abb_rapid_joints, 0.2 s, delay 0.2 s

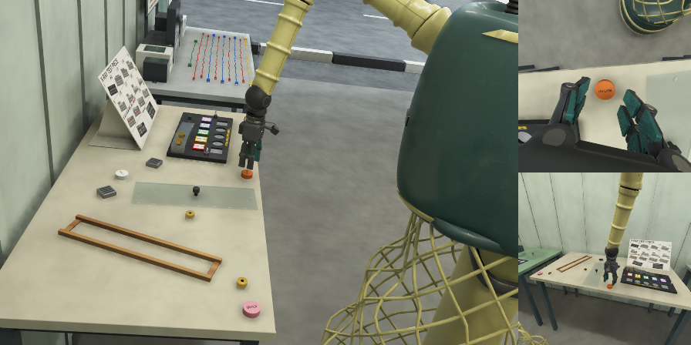R joints 118 22 11 111 -73 -21 60, 643 -276 67, 0 0 -100, 6 100 0, 58. Torso joints 843. Base. Camera 319 1168 835, 17 -86 -48, -96 -26 13
MoveAbsJ [117.6,21.7,11.0,110.8,-72.6,-20.7,60.3], vmax, fine, tool0;
g_MoveTo 58.2;
Set_torso [843.3];
Set_base [0.0,0.0,0.0];

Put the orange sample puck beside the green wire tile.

MoveAbsJ [113.6,19.8,10.2,108.3,-74.7,-18.0,62.9], vmax, fine, tool0;
Set_base [-0.3,0.0,0.0];
